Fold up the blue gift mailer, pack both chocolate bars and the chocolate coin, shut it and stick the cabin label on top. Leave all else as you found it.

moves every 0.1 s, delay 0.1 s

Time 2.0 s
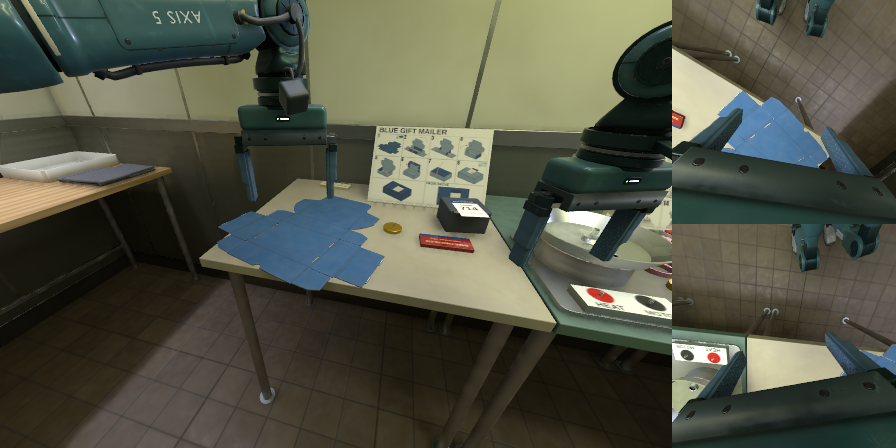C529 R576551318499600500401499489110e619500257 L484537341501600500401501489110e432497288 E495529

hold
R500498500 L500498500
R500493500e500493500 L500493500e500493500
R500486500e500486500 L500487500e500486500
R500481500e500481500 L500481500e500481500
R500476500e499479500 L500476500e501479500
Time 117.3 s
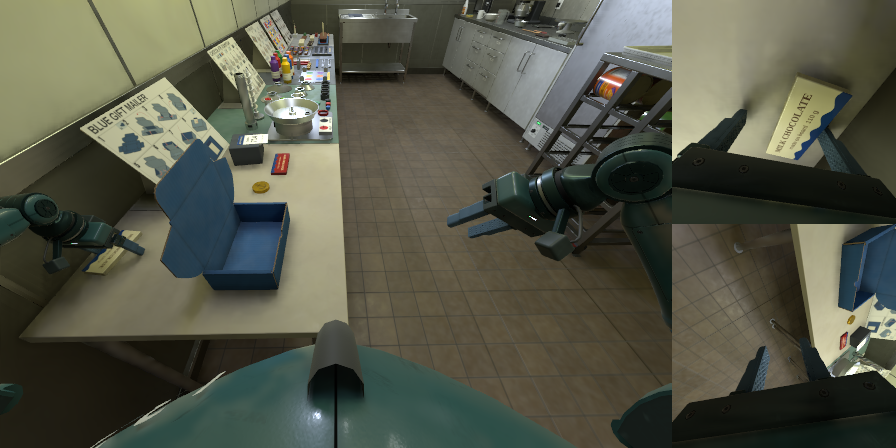C546 R557582329456582536413451504043e618584263 L358628350501595531400501500099e373558262 E500546

hold
L500500500500500500497
hold
L500500500500500500497
hold
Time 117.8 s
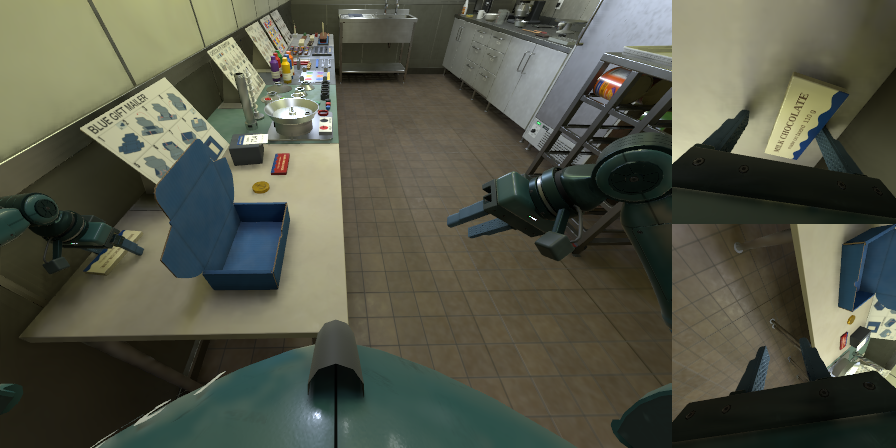C546 R557582329456582536413451504043e618584263 L358628350501595531400501500090e373558262 E500546

L500500500500500500497
hold
L500500500500500500497
hold
L500500500500500500497
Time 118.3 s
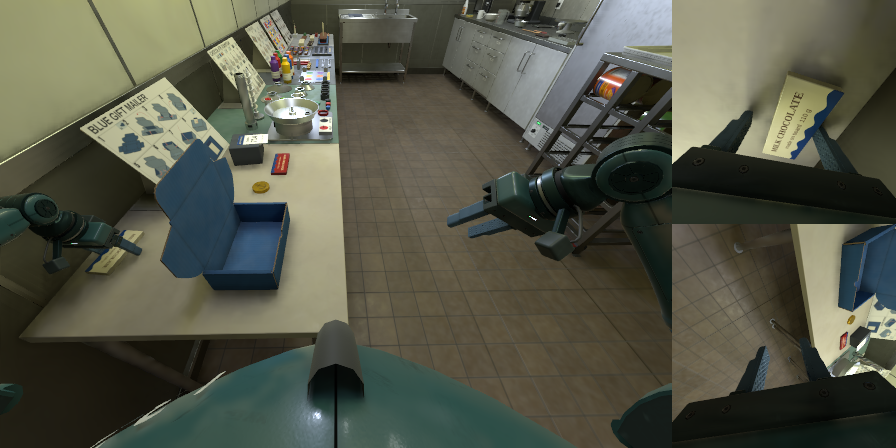C546 R557582329456582536413451504043e618584263 L358628350501595531400501500084e373558261 E500546

hold
L500500500500500500497
hold
L500500500500500500497
hold
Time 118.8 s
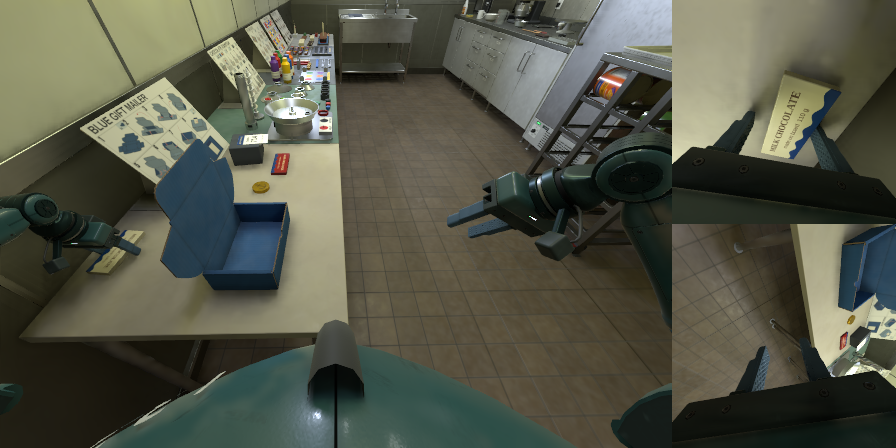C546 R557582329456582536413451504043e618584263 L357628350501595531400501500075e373558261 E500546

L500500500500500500497
hold
L500500500500500500497
hold
L500500500500500500497
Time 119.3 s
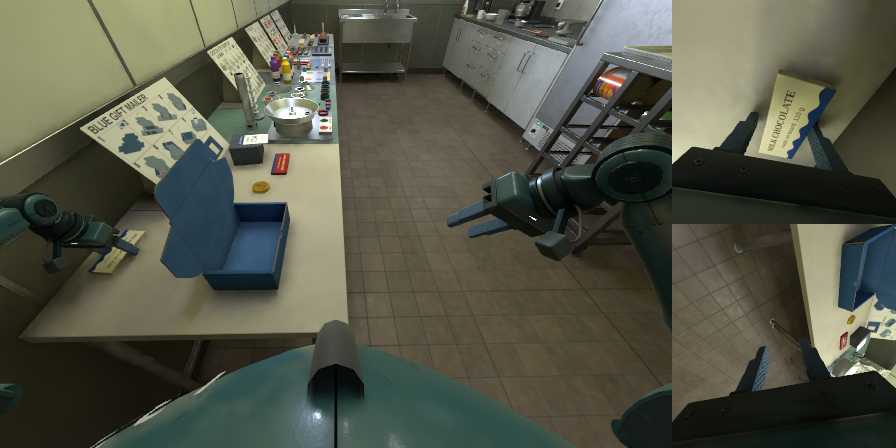C546 R557582329456582536413451504043e618584263 L358628350501595531400501500069e373558261 E500546

hold
L500500500500500500497
hold
L500500500500500500497
hold
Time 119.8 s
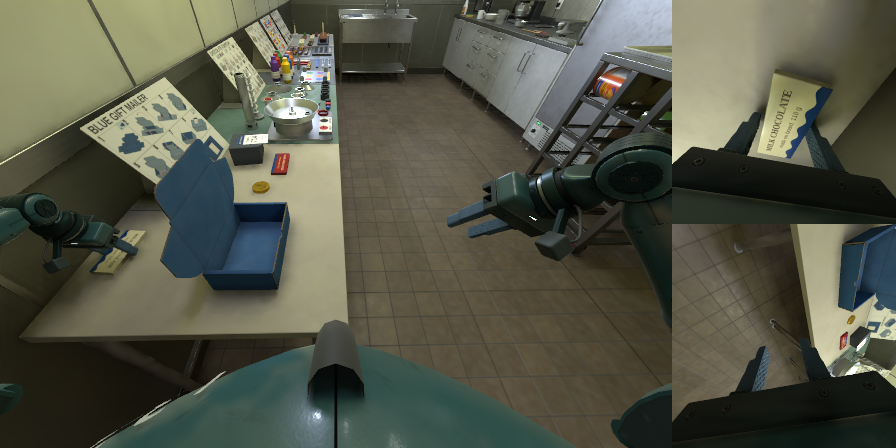C546 R557582329456582536413451504043e618584263 L357628350501595531400501500060e373558261 E500546

L500500500500500500497
hold
L500500500500500500497
hold
L500500500500500500497
L500500500500500500497
L500500500500500500497
L500500500500500500497
hold
L500500500500500500497
L501497500
L504481500
L509463499
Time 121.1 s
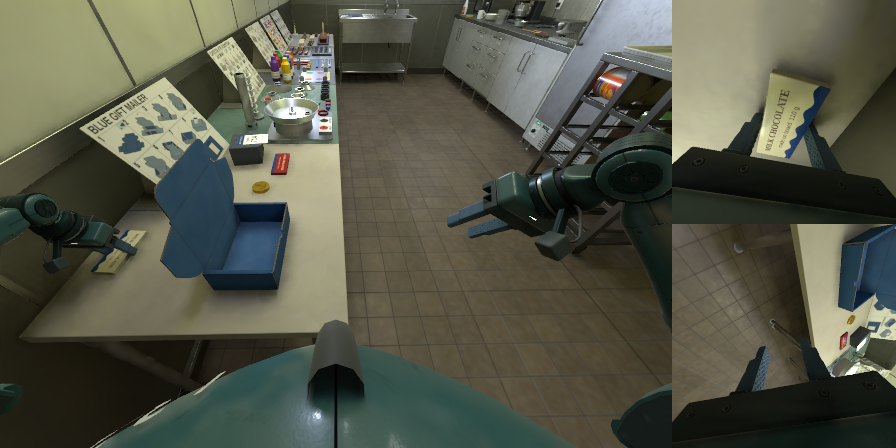C546 R557582329456582536413451504043e618584263 L358627350501595531400501500058e373556261 E500546

L518455494
L527458489
L536463482
L544468476500500500500
L548470473
